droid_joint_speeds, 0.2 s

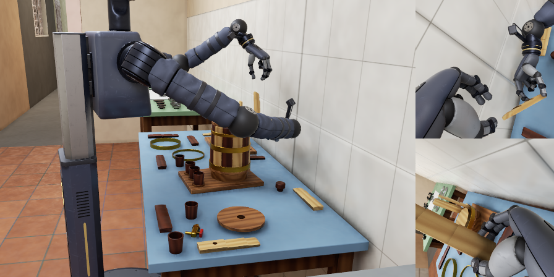R joints 57 24 -68 54 140 -51 11, 614 0 192, -45 89 -9, 85 39 -35, 33, tips 15 23 124, 24 71 126, 6 70 125, -10 42 56, -22 42 51. L joints 78 20 -47 76 70 -87 -12, 638 67 388, 5 4 -100, -55 83 1, 27, tips 15 -26 124, 23 -68 125, 7 -68 125, -10 -40 66, -22 -39 60. Torso joints 732. Base. Camera -213 -1278 559, 40 87 -27, 91 -41 2

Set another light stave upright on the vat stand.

[-0.30, -0.42, 0.70, -0.41, -0.01, -0.48, -0.07, 0.81, 0.000, 0.000, 0.000, 0.000, 0.000, 0.000, 0.000, 0.000, 0.000, 0.000, 0.000, 0.000, 0.000, 0.000, 0.000, -0.01, -0.06, -0.02, -0.06, 0.04, 0.02, -0.11, 0.72, 0.000, 0.000, 0.000, 0.000, 0.000, 0.000, 0.000, 0.000, 0.000, 0.000, 0.000, 0.000, 0.000, 0.000, 0.000, -0.003, 0.000, 0.000, 0.00]
